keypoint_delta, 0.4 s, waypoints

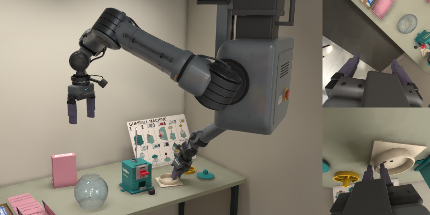R 88 837 1977, -29 87 40, -81 0 -58, 23. L -285 371 1408, 0 100 0, 45 0 89, 94. Base. Camera 864, 0 23 97, 100 -1 0

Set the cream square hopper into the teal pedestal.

R499500499482500487520500513 L500500500 B500500500
